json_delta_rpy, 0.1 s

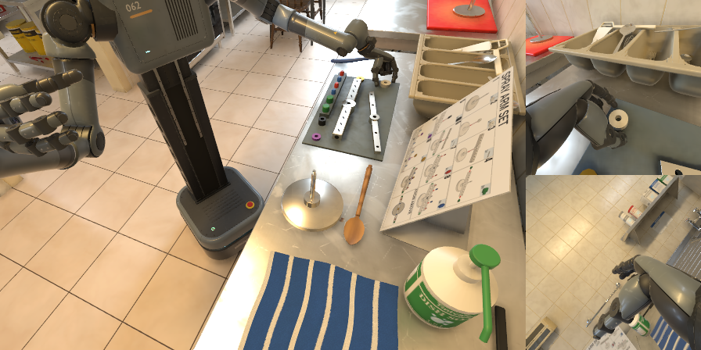R 546 -280 1349, 30 95 11, 93 -32 18, 96, tips 17 -13 122, 29 106 123, 6 107 125, -18 107 121. L 400 685 882, 46 -19 -87, -26 -96 7, 33, tips 17 -12 124, 27 -80 125, 6 -44 75, -13 -40 67. Base. Camera 955 -241 1529, -56 32 -76, 59 81 -9

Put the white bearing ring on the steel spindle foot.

{"left": {"grip": 0.27, "thumb": {"thumb_x": 0.0, "thumb_y": -2.0, "thumb_z": 0.0}, "index": {"index_x": 0.0, "index_y": 1.9, "index_z": 0.0}}}
